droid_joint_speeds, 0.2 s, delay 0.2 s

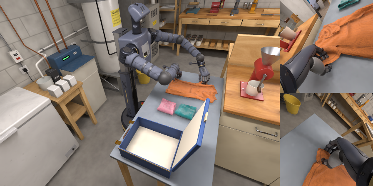R joints 73 11 -105 102 64 -41 9, 354 131 15, 0 -2 -100, 0 100 -2, 28, tips 15 27 123, 21 69 124, 4 69 125, -13 66 122, -28 69 109. L joints 65 45 -85 84 86 -37 -18, 595 169 16, 3 -4 -100, -63 78 -5, 29, tips 15 -25 124, 21 -69 125, 4 -70 125, -13 -67 122, -28 -69 109. Torso joints 691. Base. Camera 637 -1046 854, -39 66 -64, 89 45 -9

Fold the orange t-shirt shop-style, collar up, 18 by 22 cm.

[0.01, 0.01, 0.00, 0.02, -0.01, -0.03, 0.01, 0.74, -0.002, 0.015, 0.000, 0.000, -0.002, 0.007, 0.000, 0.000, 0.000, 0.000, -0.010, 0.000, 0.000, 0.000, 0.000, 0.00, -0.01, 0.00, -0.01, 0.00, 0.00, 0.01, 0.79, 0.000, -0.008, -0.001, 0.000, 0.007, 0.001, 0.000, 0.005, 0.001, 0.000, 0.009, 0.000, -0.001, 0.005, 0.000, 0.000, 0.000, 0.000, 0.00]
